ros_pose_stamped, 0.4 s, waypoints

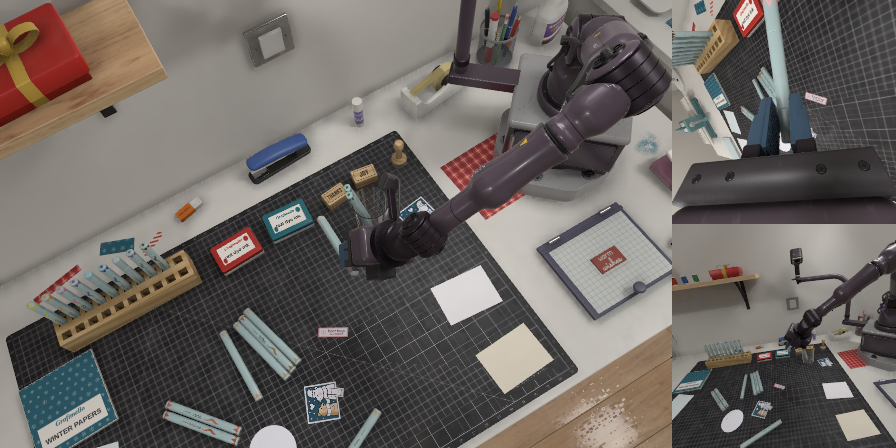R 403 -305 202, -2 -63 -78, -41 72 -56, 14. Camera 730 -139 1040, -40 -22 -89, -28 95 -11
pose: {position: {x: 0.4030, y: -0.3049, z: 0.2024}, orientation: {x: 0.194, y: -0.923, z: 0.323, w: 0.079}}
gripper: {position: 0.0141}

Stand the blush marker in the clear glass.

pose: {position: {x: 0.3793, y: -0.3063, z: 0.2606}, orientation: {x: -0.023, y: -0.946, z: 0.322, w: -0.028}}
gripper: {position: 0.0001}
